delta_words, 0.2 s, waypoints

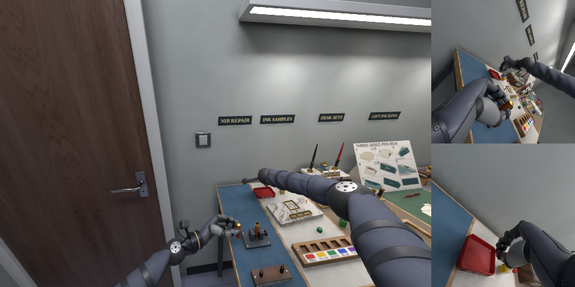R 286 516 702, 38 89 25, 4 -29 96, 2, tips 16 36 124, 24 53 126, 7 54 126, -10 43 56, -22 41 51. L 77 487 397, 99 5 -11, -11 0 -99, 12, tips 15 -32 124, 21 -58 125, 4 -59 125, -13 -57 122, -27 -55 109. Base. Camera 593, 0 36 93, 100 0 0

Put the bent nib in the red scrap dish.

R left 1 near 1 tipaway 0 close 2t501512496i498492497m499492496r500500500l500500500 L right 0 close 12t501489497i499508497m500503499r500500500l500500500 B500500500
